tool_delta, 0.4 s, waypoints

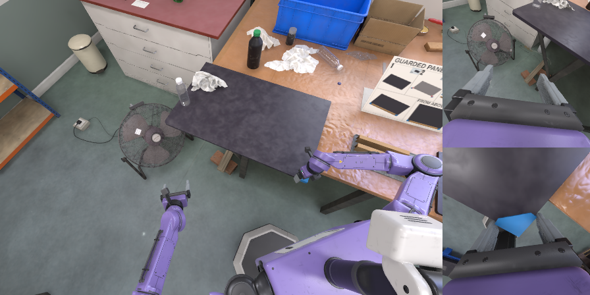R 375 983 318, 0 100 0, 95 0 32, 81. L -240 918 261, -15 56 82, 98 0 18, 94. Base. Camera 1823, -3 90 44, 100 4 0

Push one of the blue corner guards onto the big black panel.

R500500499500500500512 L500500500 B500500500
